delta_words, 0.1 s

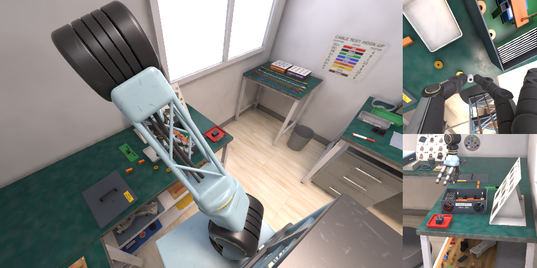R -183 752 540, 6 100 2, 96 -6 26, 11, tips 0 -17 176, 30 122 159, 0 17 179, -30 125 157. Camera 862, 0 73 69, 100 0 0

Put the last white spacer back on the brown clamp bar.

R right 27 up 18 away 45 ccw 9 tipright 1 close 11t500503499i500503497m500494498r500499501
